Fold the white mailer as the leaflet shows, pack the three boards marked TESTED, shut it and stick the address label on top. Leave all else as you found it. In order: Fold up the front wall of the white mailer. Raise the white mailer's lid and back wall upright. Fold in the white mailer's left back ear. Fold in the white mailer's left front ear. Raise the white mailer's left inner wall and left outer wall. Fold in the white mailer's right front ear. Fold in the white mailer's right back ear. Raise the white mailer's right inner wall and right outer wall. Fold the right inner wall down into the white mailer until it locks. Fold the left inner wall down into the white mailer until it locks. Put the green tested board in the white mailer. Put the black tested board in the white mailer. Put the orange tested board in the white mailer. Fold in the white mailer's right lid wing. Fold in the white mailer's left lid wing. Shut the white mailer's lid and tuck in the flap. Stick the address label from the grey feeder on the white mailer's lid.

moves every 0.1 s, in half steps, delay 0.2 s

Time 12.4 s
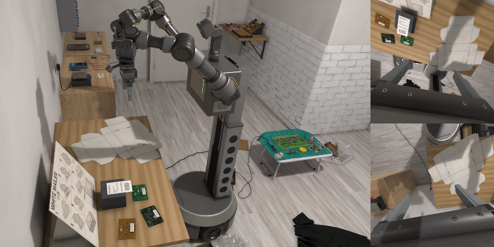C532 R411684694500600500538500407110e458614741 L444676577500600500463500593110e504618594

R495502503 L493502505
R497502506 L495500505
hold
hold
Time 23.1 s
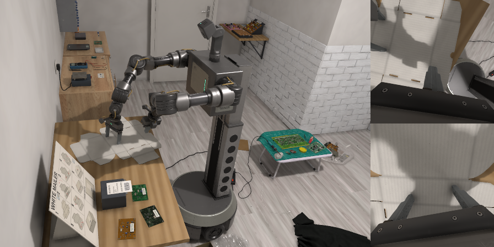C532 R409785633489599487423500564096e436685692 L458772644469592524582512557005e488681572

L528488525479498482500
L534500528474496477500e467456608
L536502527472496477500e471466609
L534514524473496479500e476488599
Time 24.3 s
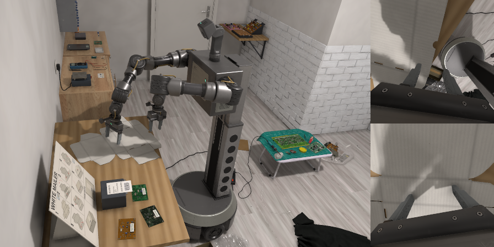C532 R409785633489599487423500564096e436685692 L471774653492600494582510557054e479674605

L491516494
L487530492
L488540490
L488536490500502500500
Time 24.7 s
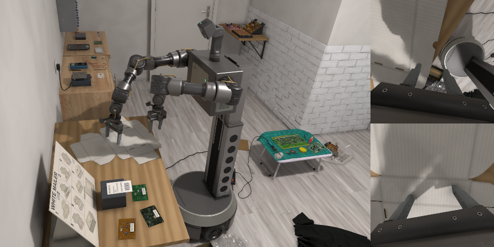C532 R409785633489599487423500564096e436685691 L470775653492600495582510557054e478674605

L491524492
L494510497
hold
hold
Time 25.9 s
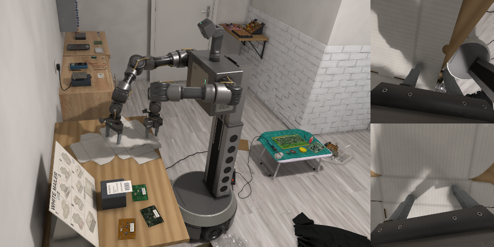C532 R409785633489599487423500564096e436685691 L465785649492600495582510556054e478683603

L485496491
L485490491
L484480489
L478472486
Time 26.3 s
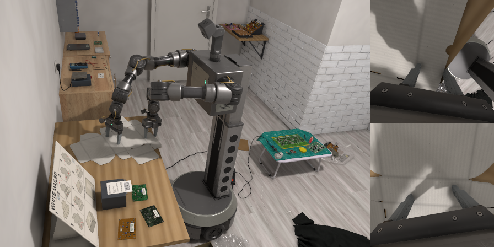C532 R409785633489599487423500564096e436685692 L464784648493600495582509556055e478681602

L473466483
L467462480501500506500
L461466477506500511500
L465478480510498514497
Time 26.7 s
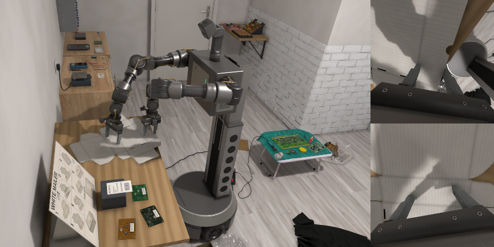C532 R408785633488598486424500565096e436685692 L463778647494600496583507556056e479677601

L507512507501498504500
L545540532491498494500
L545556534489500494500
L518554515e493536539
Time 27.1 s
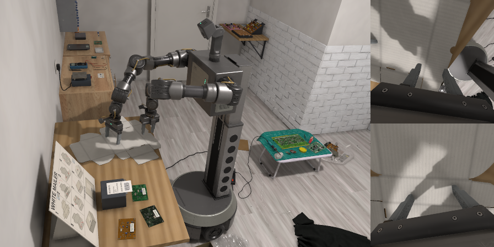C532 R408785633489599487424500565096e436685692 L462777646490599499582509557054e480675595

L489534492498500500500e498518512
L477512482
L478494484
L487490492
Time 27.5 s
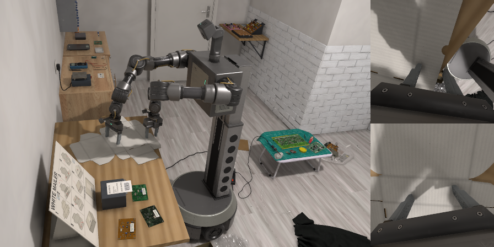C532 R408785633489599487424500565096e436686692 L464785649492599494582510556054e478682604

L485476491
L487470494
L484466489502500500500
L480468486506500503500
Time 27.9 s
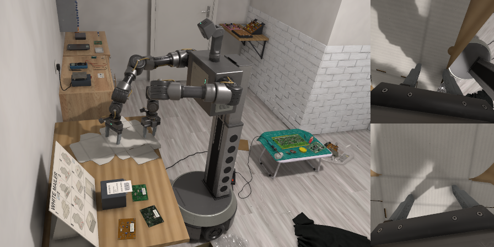C532 R408785633489599487424500565096e436685692 L462781647492600494582510556054e479679602

L473470481515502509500
L471478481524504516483
L480492486529504519500
L493504495527504521468
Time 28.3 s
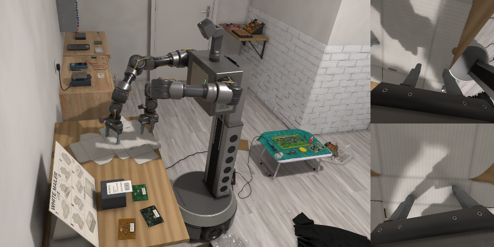C532 R408785633489598487424500565096e436685692 L458775644487599501582510556054e480675595

L500510502525504521500e527532428
L502508502523504520500e526532435
L500506500516502513500e520524455
hold
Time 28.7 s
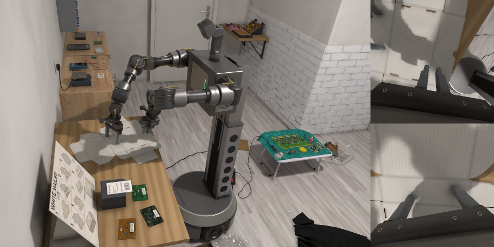C532 R408785633489599487424500565096e436685692 L457775644473594520582512556018e485679578

L498502502
L496502501500500500482
hold
hold
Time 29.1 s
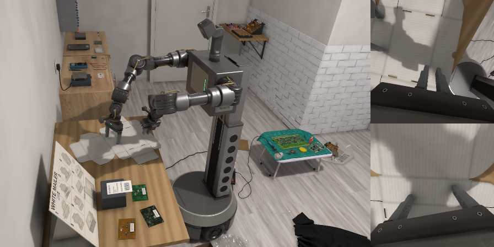C532 R408785633489599487424500565096e436685692 L457775644469592525582513556018e488682573

hold
hold
hold
L498482500500500498527
L498462500500500498540
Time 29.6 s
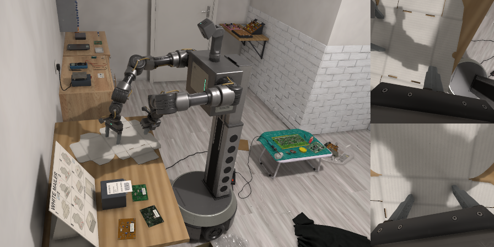C532 R408785633489599487424500565096e436685692 L457775644469592525582513556000e488682573

L502450500498498498540
L507452505493498495540
L520468516486498487540e480444557
L528488525477498482500
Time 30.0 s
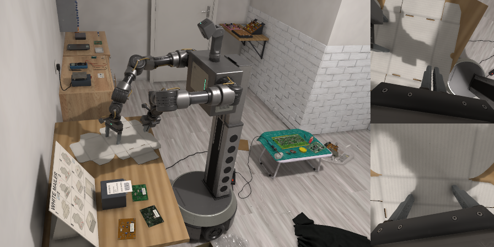C532 R408785633489599487424500565096e436685692 L457769644470592524582512556013e488677573

L536500529473498479500
L538502527472496477500
L535514522473496479500
L529528519477496482500
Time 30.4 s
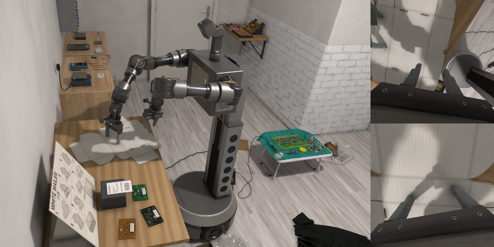C532 R408785633489599487424500565096e436685691 L463765648480597511582511556053e483667588

L518546513486498487500
L505552505
L500538498
L498516498
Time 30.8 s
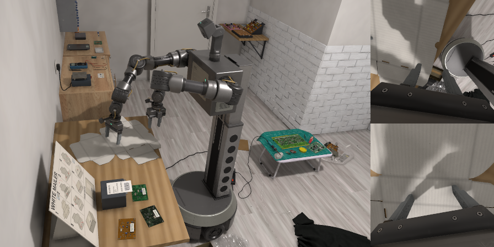C532 R408785633489598487424500565096e436685691 L470769652492600495582510556053e479668604

hold
hold
L496502499500500500500
L496504497
L495516495
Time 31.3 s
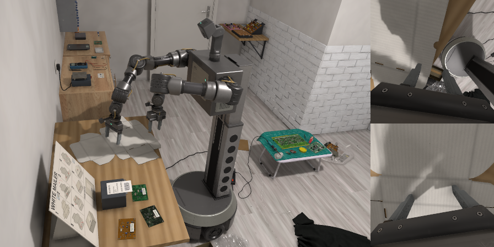C532 R408785633489599487424500565096e436685691 L470774652492600495582509556053e479672605

L491530494e498518500
L489538492e498522502
L489536492500502500500
L493522495
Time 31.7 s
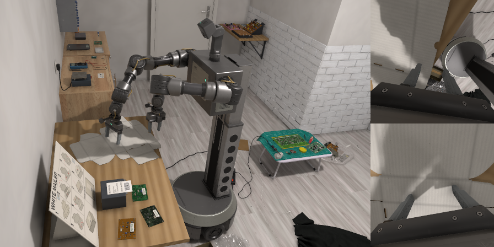C532 R408785633489599487424500565096e436685692 L469777652492600495582510556053e478674605

hold
hold
hold
hold
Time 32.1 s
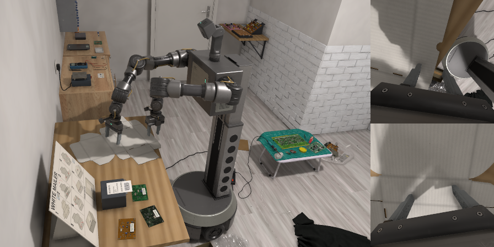C532 R408785633489599487424500565096e436685692 L468781651492600495583510555053e478677605

L491512494
L485520491
L483520491
L487516492e500520488
L485510491e501520484
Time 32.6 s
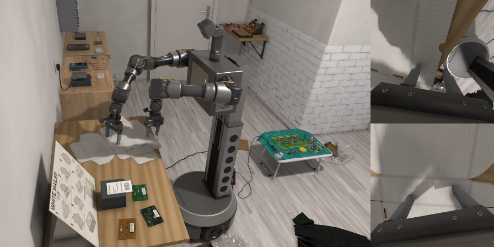C532 R408785633489599487424500565096e436685692 L467784650492600495583510555053e478679604

L484504489e501520482
L482502489
L482500489
L485496491
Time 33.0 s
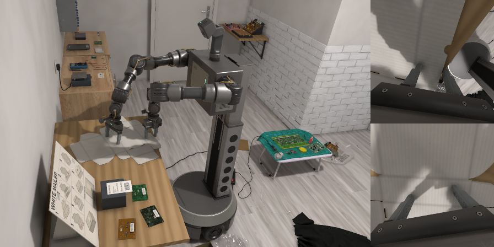C532 R408785633489599487424500565096e436685691 L464785648492600495583510555053e478683602

L485490491
L482480489
L478472486
L471464481
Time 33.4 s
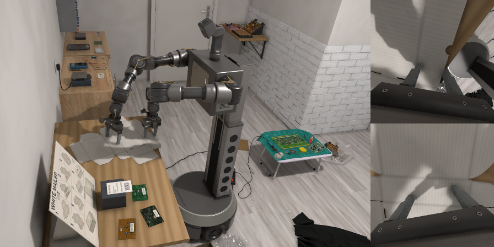C532 R408785633489598487424500565096e436685691 L464784648493600496583508555055e479682601

L465462478501498506500
L461466477506498511500
L482480489510502510500
L518508511502502502500
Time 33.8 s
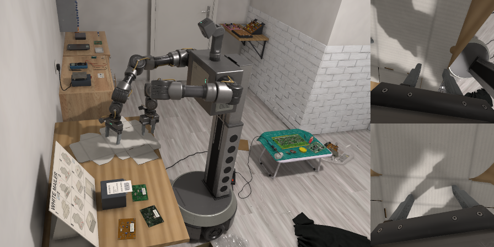C532 R408785633489598487424500565096e436685691 L459776645492600497583509556053e479677598

L547538533491500494500e488522557
L545556534489498492500
L518554515
L491534492
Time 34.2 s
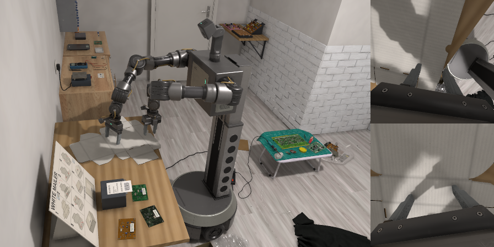C532 R408785633489599487424500565096e436685692 L464779648491600496583510555053e479678598

L477516482
L478496486
L483486493
L481476491
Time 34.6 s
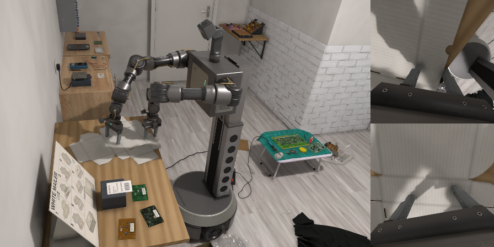C532 R408785633489599487424500565096e436685692 L464785648493600495583509556054e479683601

L478470488
L471466483501500506500
L463464477503500509500
L454470472514500515500
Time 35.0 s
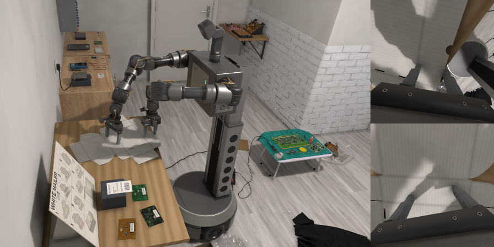C532 R408785633488598486424500565096e436686692 L463780647494600496583507555056e479680600

L463478479523502518483
L480490486527502521500e525506415
L493502495526504523469e526518423
L500510500526504523500
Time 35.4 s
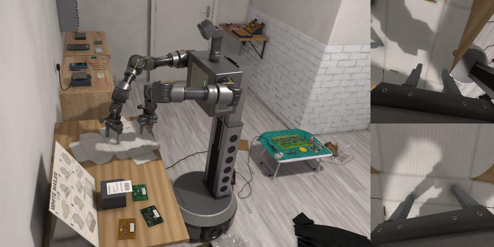C532 R409785633489599487424500565096e436685692 L456774643484599507583510555042e482676589

L502510502525504521500
L500506500516502513500
hold
hold
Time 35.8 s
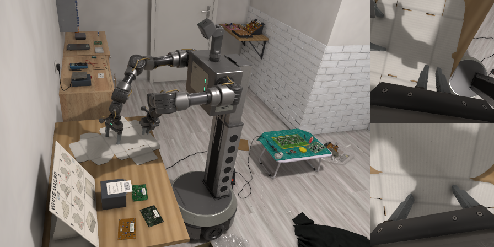C532 R409785633489599487424500565096e436685692 L457775643470592524582513555018e489683572

L496502501500500498482
hold
hold
hold
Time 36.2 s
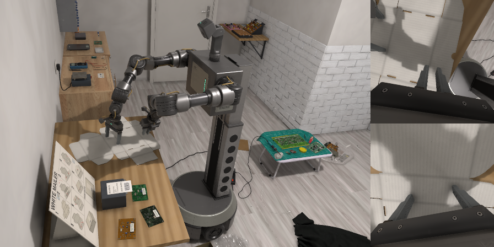C532 R409785633489599487424500565096e436685691 L457775643470592525582512555018e489683572

hold
hold
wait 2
R506520503 L502506498495500495510
R502514500 L508510499489500492518
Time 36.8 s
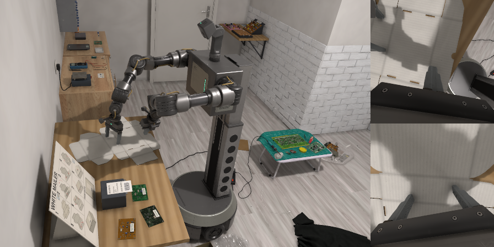C532 R409785633489599487424500565096e436685692 L457775643470592525582512555000e489683572

R499512492 L510512500486498489500
R493512483 L510510500486498489511
R488512474 L511510498486500489500
R485512469 L511512496486500489509
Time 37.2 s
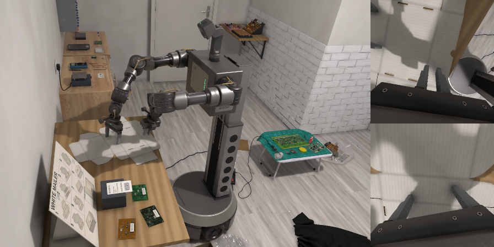C532 R408785632490599488423500564096e436685691 L458777643475595518583512555025e486682576

R484512467e522532465 L509514495486498487500
R485512471e522534469 L509512495486498489510
R491516482 L511512498484500489500
R497520493 L513512498484500489509
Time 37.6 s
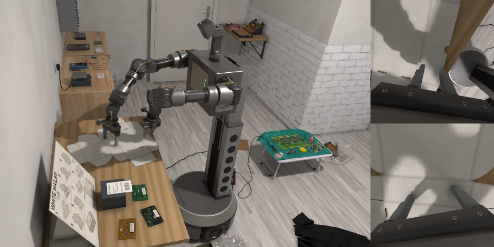C532 R406785627491599488423500564096e440688685 L461779643482598508583510554043e483681584

R502524500 L512510500486498487500
R505528505 L509510497488498490500
R505530505 L505508497491500492500
hold
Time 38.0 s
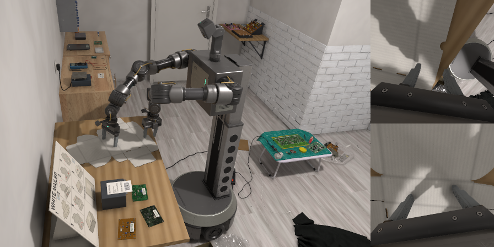C532 R405785626490599488423500564096e442691683 L464781643490599498584510554055e480680593

hold
L496502499
hold
hold
L491512503500498500500
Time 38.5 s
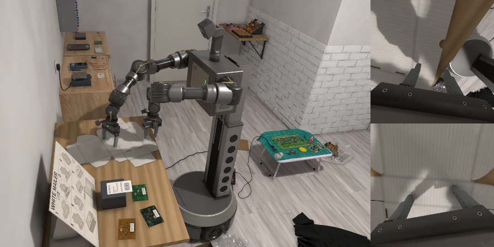C532 R405785626489599487423500564096e441690684 L465781642492600495584510553055e480680596

L489520506500496500500
L487524504
L486520498e499510506
L483514491e500502500
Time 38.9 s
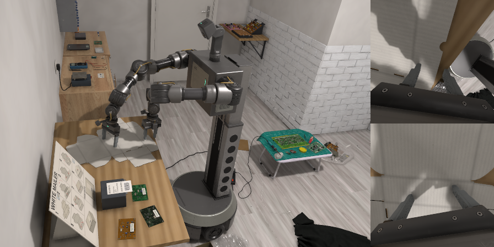C532 R405785626489599487423500564096e441690684 L464784643492600494583510555055e479682597

L482508489
L476508486
L475506483
L478498486
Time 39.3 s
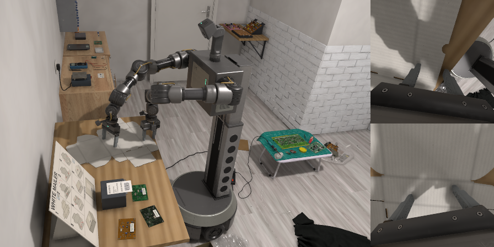C532 R405785626489598486423500564096e441691684 L462785643493600495583509554056e479683597

L486490489
L484476489
L480468486
L473464483499500504500
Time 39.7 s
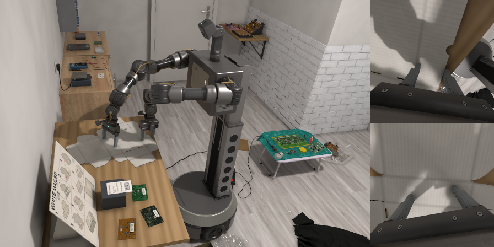C532 R405785626489598486423500564096e441690684 L460784642493600495583508555056e480682596

L467464480501500506500
L461466477506498509500
L465478480510498514500
L496506499501498508500e500498502
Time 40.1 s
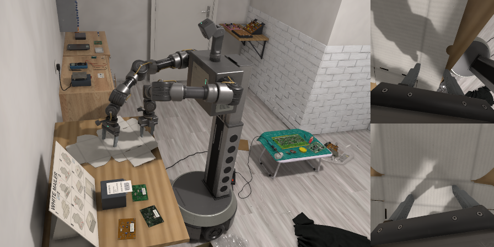C532 R405785626488598486423500564096e441691684 L459776641494600497584507554058e480677594

L540534527488500498500
L543530534487500496500
L519514518
hold
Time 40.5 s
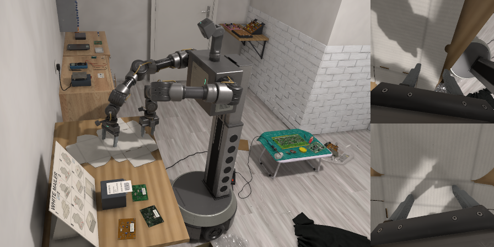C532 R405785626489599487423500564096e440690684 L462778643492600496583509554055e480676593

hold
hold
L498520500
L500538498500502498500
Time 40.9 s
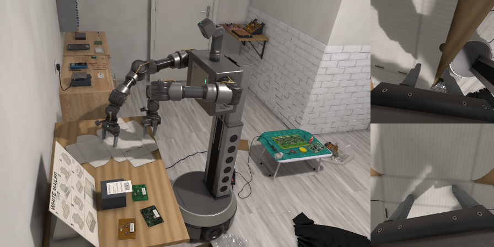C532 R405785626489599487423500564096e441690684 L463779643491599494583510555055e479678597

L497536495
L491522494
L480510488
L473504483
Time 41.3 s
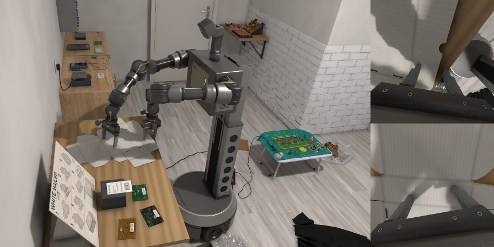C532 R405785626489598487423500564096e441690684 L463784643492600495584510554055e479682597

L476494486
L485488491
L485478491
L482472489
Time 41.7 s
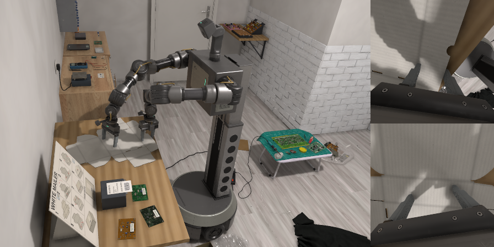C532 R405785626489598487423500564096e441690684 L460784641492600495584509554056e480682596

L478466486502500502500e505466485
L473466483505500505500e508468477
L463470477514500513500e518476444
L462480475523502518480
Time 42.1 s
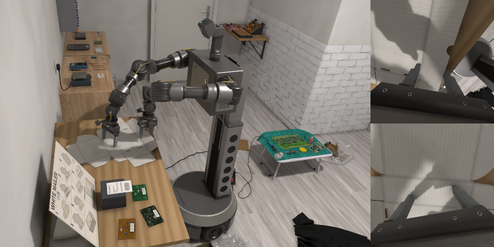C532 R405785626489598486423500564096e441690684 L458778640492600496584508554056e480678594

L469490480528504523500
L486504489526504523462
L495512495524502523500
L496514497523502520500
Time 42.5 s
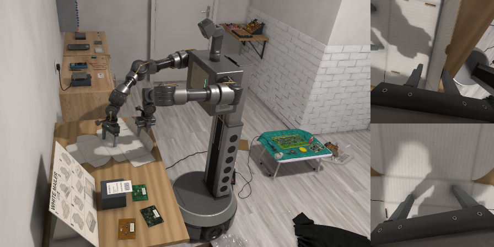C532 R405785626489598486423500564096e441690684 L453774637481597512584510554039e485676580

L496510497516502513500
hold
hold
L494502499500500500481
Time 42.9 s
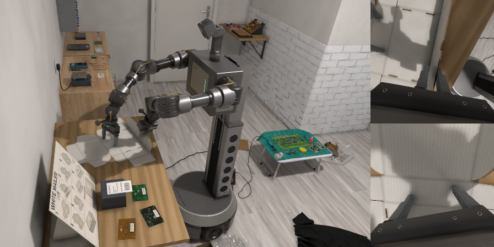C532 R405785626489598487423500564096e441690684 L454775637470592525583512554018e491683568

hold
hold
hold
hold
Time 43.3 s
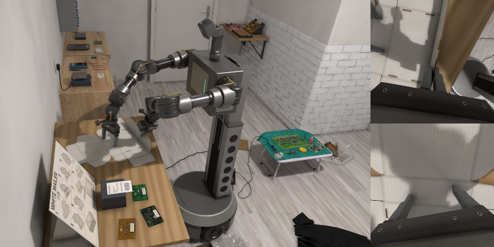C532 R405785626489598487423500564096e441690684 L453775637470592525583513554003e491683567

hold
L494470499497502504500
L491436496494502509500e502442502
L483414491492502513500e503422507
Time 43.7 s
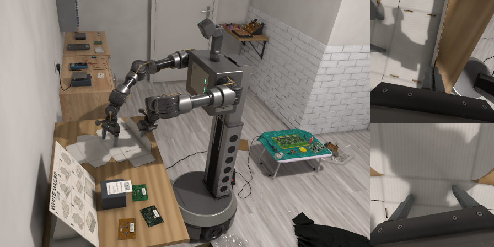C532 R405785626489598487423500564096e441690684 L453775636469592524583513554002e491683567

L474416485491502515500e507424505
L463420479491500515500
L454426472491500517500
L445434466489500516500
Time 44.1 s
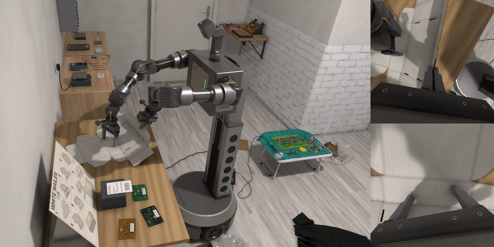C532 R405785626489598487423500564096e441690684 L450759635461590519581524553002e492670568

L440442463489500516500
L445458468491500515500
L459476477494500511500
L489500494499500504500
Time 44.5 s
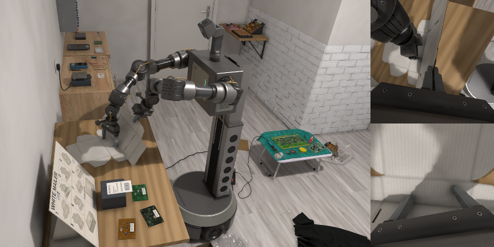C532 R405785626489598486423500564096e441690684 L441746629453587513579535551002e494660568

L512520510504500499500e498506500
L533540522507500493500
L541554530510502488500
L539566529513502482500
